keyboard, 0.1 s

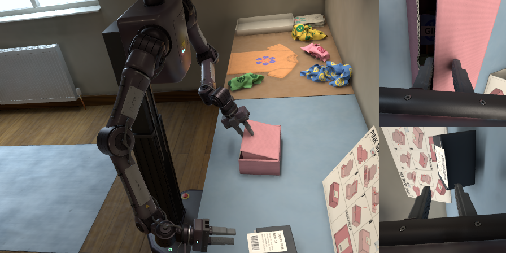R -17 927 724, 98 20 -2, -20 98 4, 36. L 103 909 1230, 45 89 -12, 86 -46 -22, 29. Base. Camera 1022, -9 56 82, 99 16 0

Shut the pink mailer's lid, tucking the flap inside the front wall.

R> d1 f1 s2 L> a6 f1 w2 i1 j4 z33
